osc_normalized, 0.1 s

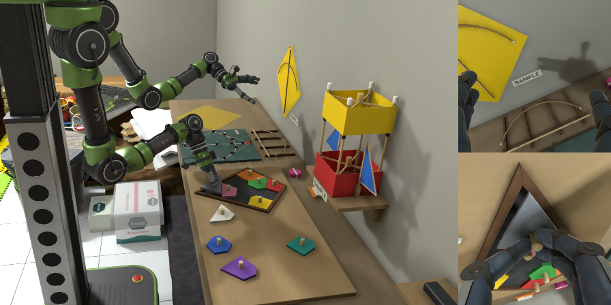R 472 -22 69, 36 21 -91, -6 98 20, 3, tips 0 -12 144, 12 9 146, -12 8 146. L 708 376 283, 92 -17 -35, -30 -88 -36, 126, tips 0 75 145, 12 -74 147, -12 -74 147. Base. Camera 264 -1363 866, 17 88 -45, 98 -18 3

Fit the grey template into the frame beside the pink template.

[0.004, -0.007, -0.012, 0.015, 0.040, 0.027, 1.00, 0.000, 0.000, 0.000, 0.000, 0.000, 0.000, 0.000, 0.000, 0.000, 0.000, 0.000, 0.000, 0.000, 0.000, 0.000, -1.00, 0.000, 0.000, 0.000, 0.000, 0.000, 0.000, 0.000, 0.000, 0.000, 0.000, 0.000, 0.000]
